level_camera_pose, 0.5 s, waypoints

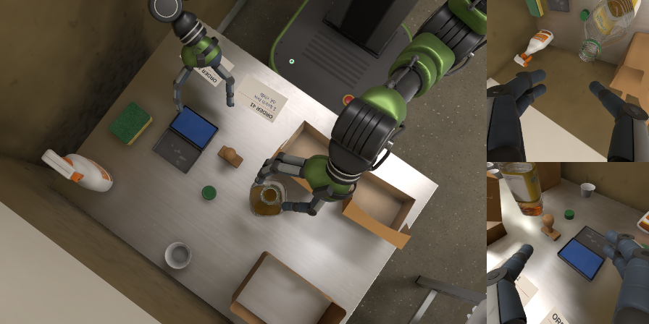R -94 1138 288, 4 50 -86, -99 -12 -11, 102, tips 0 -60 145, 12 59 146, -12 59 146. L 58 916 66, -71 69 -13, 57 46 -68, 62, tips 0 40 146, 12 -39 146, -12 -39 146. Camera 1258, 0 99 13, 100 0 0
R476784322504550414401488489102t500500500i500500500m500500500 L515729267429569487557546432062t500500500i500500500m500500500

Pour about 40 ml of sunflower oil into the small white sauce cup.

R482780319495514401400497505102 L492718267429544444549587506062t500500499
